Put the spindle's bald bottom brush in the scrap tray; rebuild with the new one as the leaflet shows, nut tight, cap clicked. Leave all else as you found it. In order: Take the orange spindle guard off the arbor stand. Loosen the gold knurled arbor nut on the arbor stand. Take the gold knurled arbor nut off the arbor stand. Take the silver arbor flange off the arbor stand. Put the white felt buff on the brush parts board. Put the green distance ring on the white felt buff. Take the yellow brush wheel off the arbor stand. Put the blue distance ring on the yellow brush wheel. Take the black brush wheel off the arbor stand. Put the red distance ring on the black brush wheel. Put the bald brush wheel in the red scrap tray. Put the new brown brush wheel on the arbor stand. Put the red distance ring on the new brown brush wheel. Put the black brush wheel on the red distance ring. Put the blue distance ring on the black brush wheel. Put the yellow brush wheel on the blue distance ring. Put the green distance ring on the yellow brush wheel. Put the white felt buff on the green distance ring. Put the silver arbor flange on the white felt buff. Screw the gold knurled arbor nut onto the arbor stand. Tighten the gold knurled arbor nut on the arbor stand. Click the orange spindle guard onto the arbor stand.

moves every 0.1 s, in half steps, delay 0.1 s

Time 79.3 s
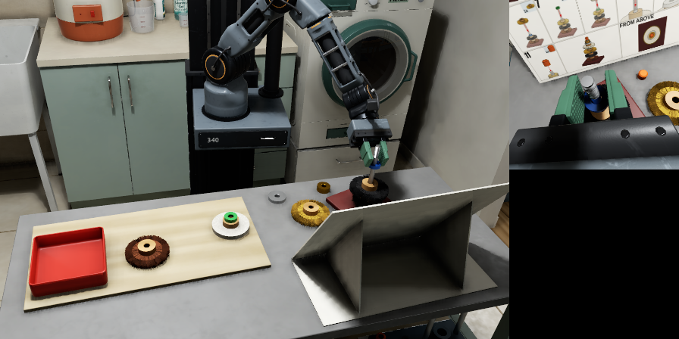C534 R582660503514542410401500485028e524584582

R500422500
R493432499
R457454489500506500500
R417480479500512500500
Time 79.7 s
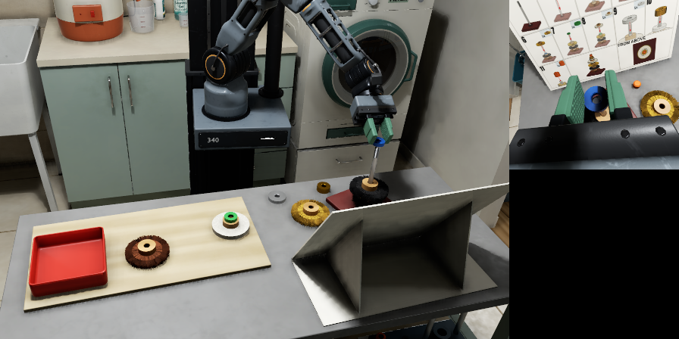C534 R581645503514542410401500485028e517578587

R402510475500516500500
R408538479500516500500
R423566483498516501500
R437584488500514500500
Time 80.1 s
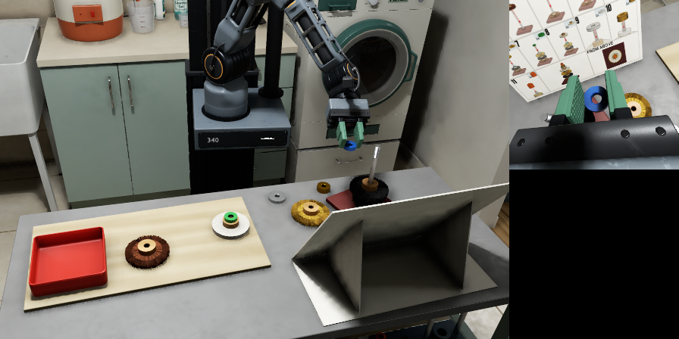C534 R562649498504542409400501496028e510575587

R447592490500514500500
R451594490500514500500
R454596491501512502500
R456596492501510502500
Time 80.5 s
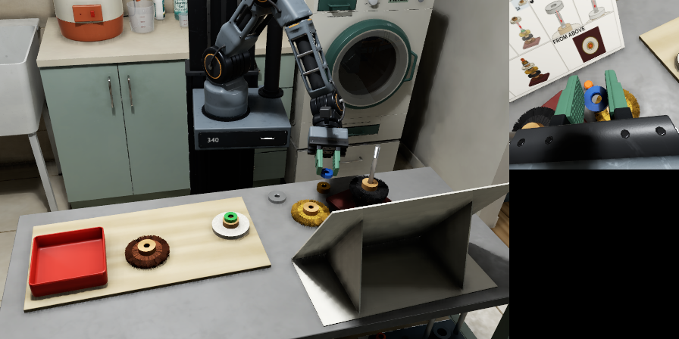C534 R550668496495542409400500506028e515580578

R469594495500508500500
R481590498
R493564499500502500500
R498534501
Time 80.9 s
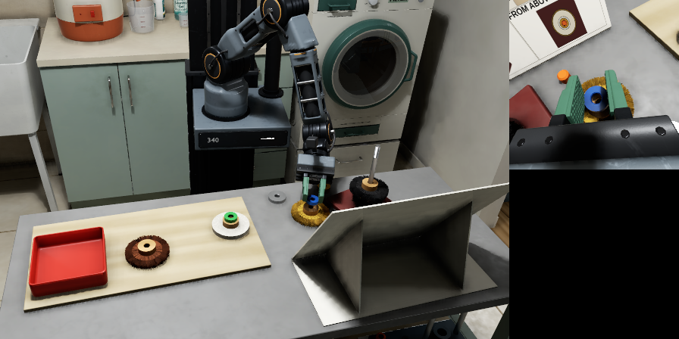C534 R545688495490542410401500511028e522590568

R501512502
hold
hold
R500500500500500500531
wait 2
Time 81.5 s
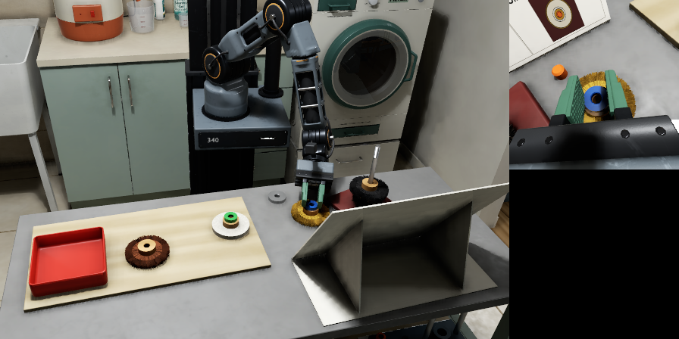C534 R545690495490542410401500511028e524593566

hold
hold
hold
hold
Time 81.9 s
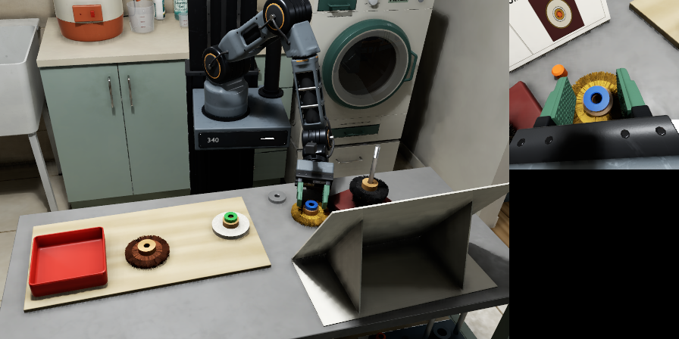C534 R545690495490542410401500511057e524593566

hold
R501484502
R504456505500498500500
R518436520500492500500
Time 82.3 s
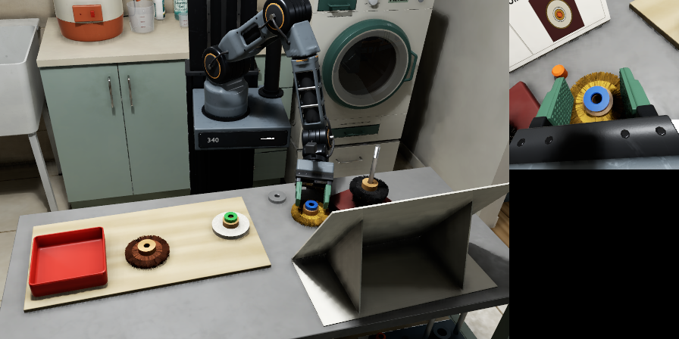C534 R545689495490542410401500511059e524593567

R538434544500484500500
R556440562500480500500
R566446569500478500500
R577458561500478500500
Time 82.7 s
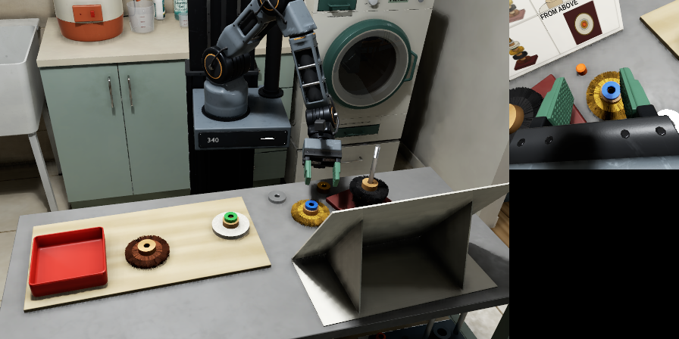C534 R552676503499542409400500501059e520583577

R592474549500482500500
R600490530500486500500
R599500508500490500500
R579512480
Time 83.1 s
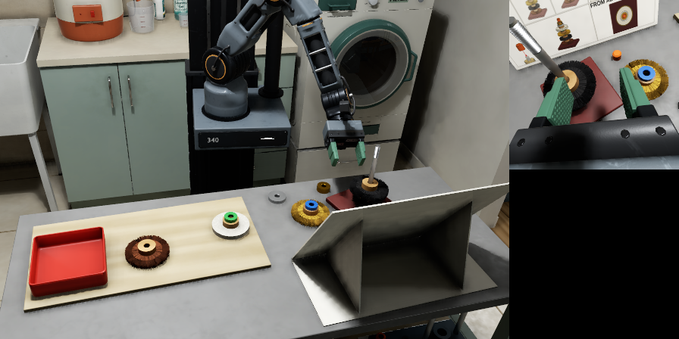C534 R570670514511542410401500488059e522581585

R546522452
R519532442500498500500
R505538455
R501534475
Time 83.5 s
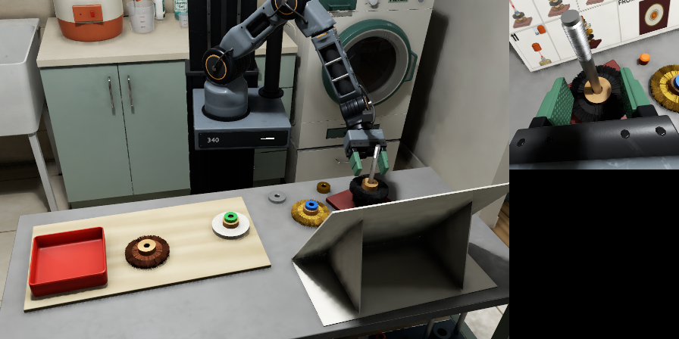C534 R582674507513542410401500485059e530588580

R499518489
hold
hold
hold
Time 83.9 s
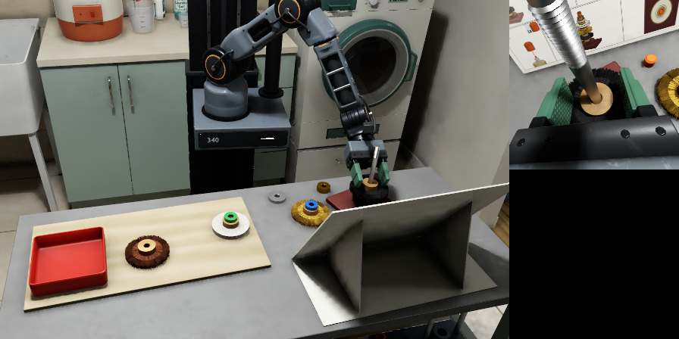C534 R583678503514542410401500485059e532592577

R499500498502500499460
R499500498502500499460
R500500500500500500460
R500500500498500501460
R500500500500500500460
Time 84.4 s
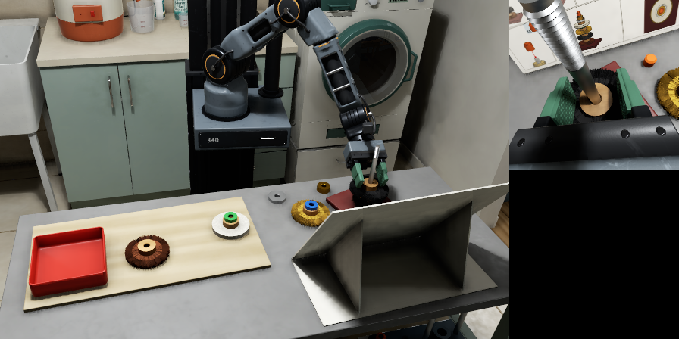C534 R582678503514542411401500485048e531592577

R500500500500500500461
hold
hold
R500484500
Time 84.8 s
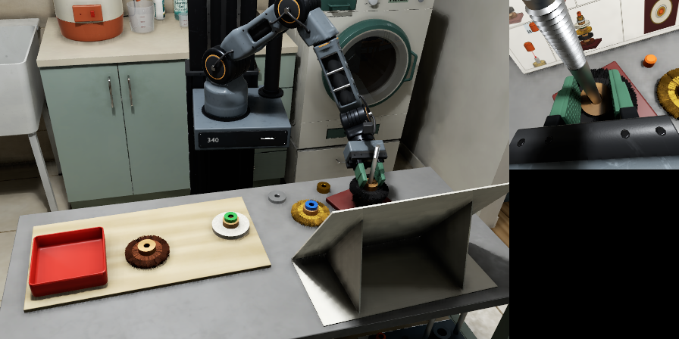C534 R583678503514542410401500485036e532592577

R500456500
R500426500
R498404501
R500396500
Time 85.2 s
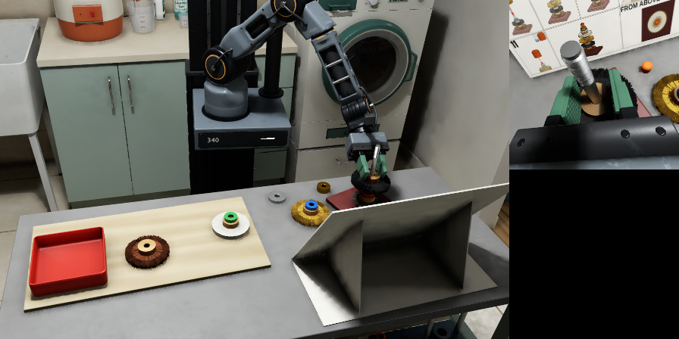C534 R583670503514542410401500485036e528587580

R499392498
R499402498
R500418500
R520442515500498500500
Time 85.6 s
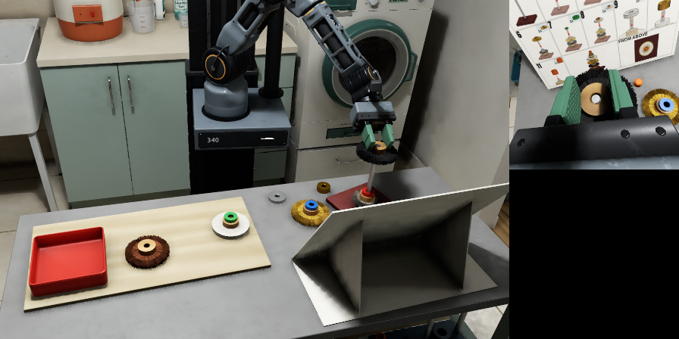C534 R582648503514542410401500485036e518578586

R552466540500496500500
R575484560500492500500
R582498565500490500500
R572522559500490500500
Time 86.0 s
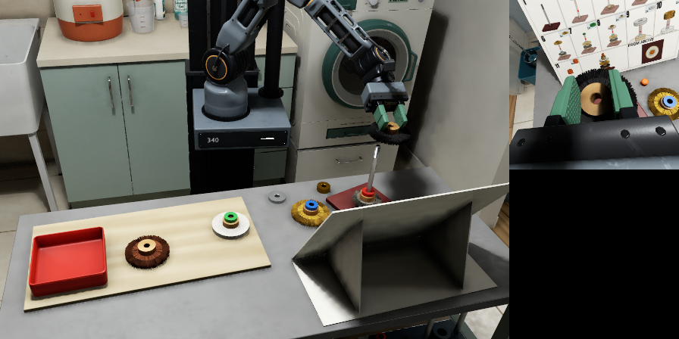C534 R591639511517543411402500482036e518577590

R561554549500488500500
R546580536499488498500
R528596522499488498500
R518602514500488500500
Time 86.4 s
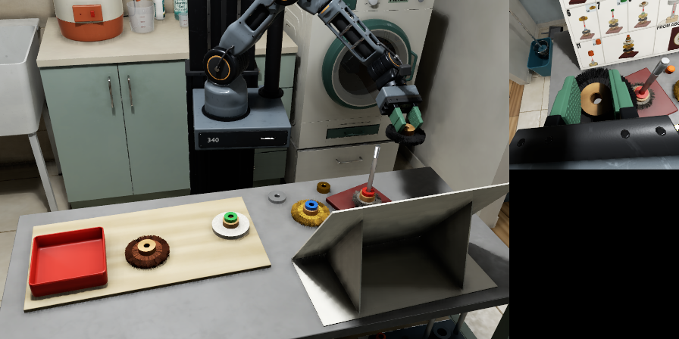C534 R605649522524542412403500474036e527582591

R515604513500488500500
R516604515500488500500
R515602513500490500500
R511600510502492499500
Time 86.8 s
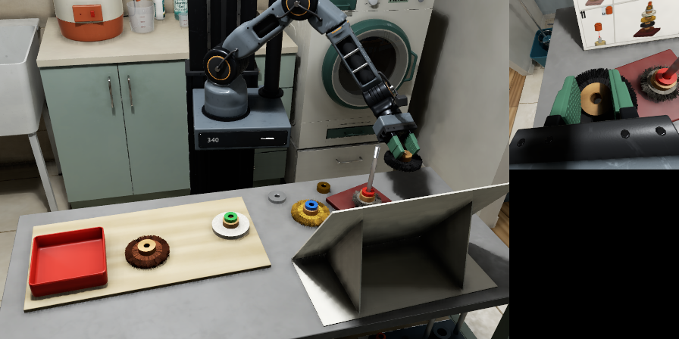C534 R608671524531542415406500466036e537591588

R505596506502494499500
R502576504
R498548501
R498520501
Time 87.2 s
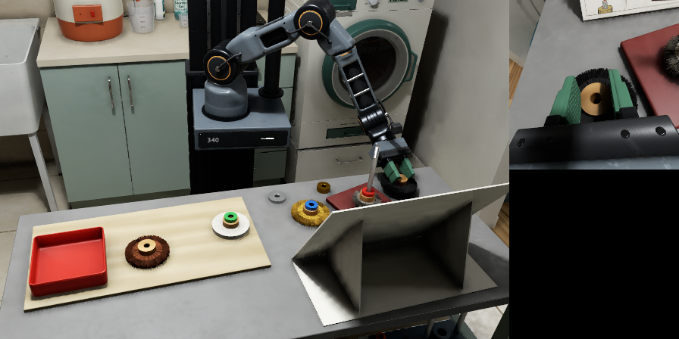C534 R610691526535542416408500462036e545603585

R498506501
hold
hold
R500504500501500502520
hold
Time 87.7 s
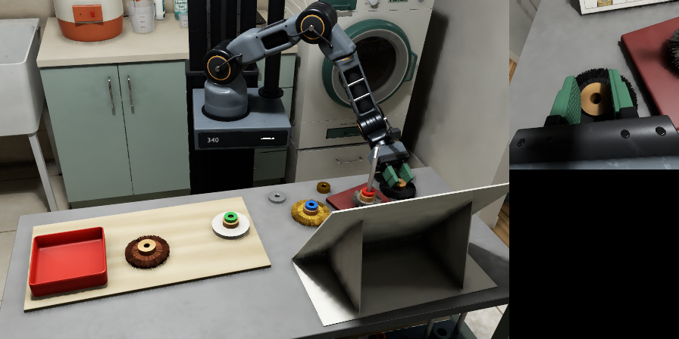C534 R610693526535542416408500462036e546604585

hold
hold
hold
R500500500500500500500
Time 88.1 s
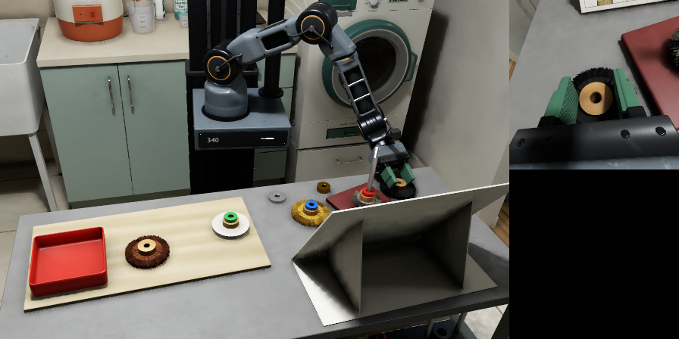C534 R610693526535542416408500462050e547605585

hold
hold
R496484500
R492454502500502500500
R473430504500512500500
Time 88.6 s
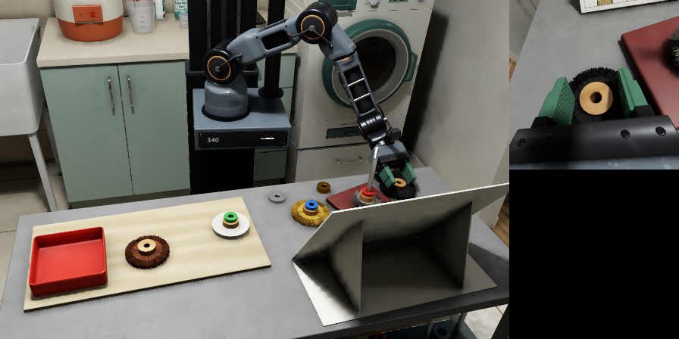C534 R610693526535542416408500462056e546604585

R443424511500524500500
R419436501500528500500
R404456479500526500500
R403480453500520500500
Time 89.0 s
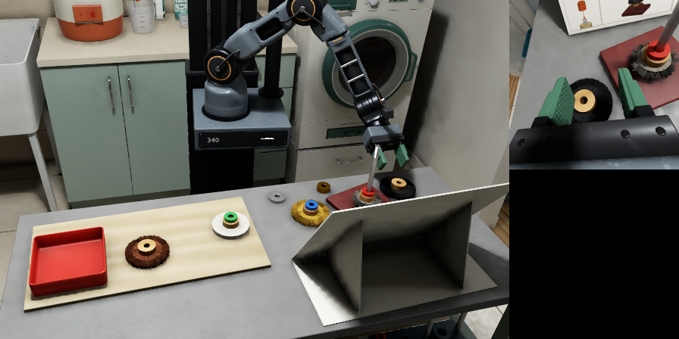C534 R597677527521542412403501477056e535590589

R413496433500512500500
R441510422500506500500
R475522419
R499532432
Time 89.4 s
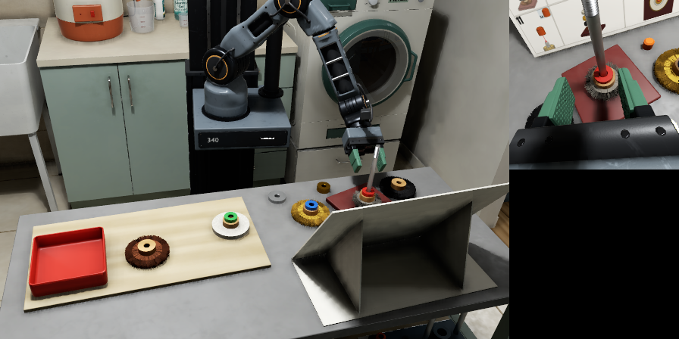C534 R582676514515542411401501484056e531588583

R504540452
R501534475
R500518491
R502504499
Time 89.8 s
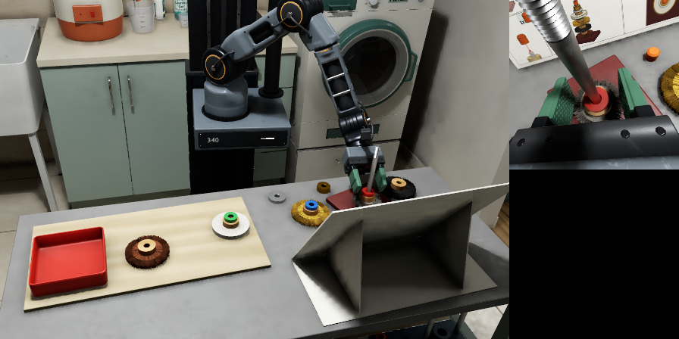C534 R582683503514542411401500484056e534595575

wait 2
R500500500500500500460
R500500500500500500460
R500500500500500500460
hold
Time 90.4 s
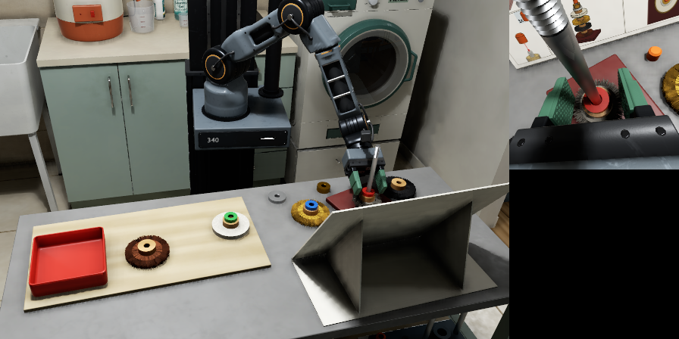C534 R582684503514542411401501484056e534595575

R498500501500500500460
R498500501500500500460
R500500500500500500463
hold
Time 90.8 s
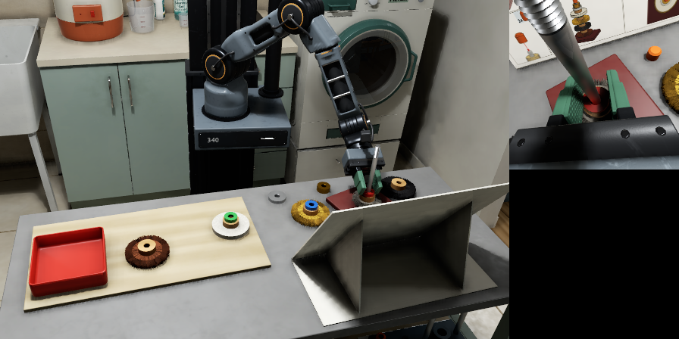C534 R582684503514542411401501484029e534595575

hold
hold
R500482500
R500452500
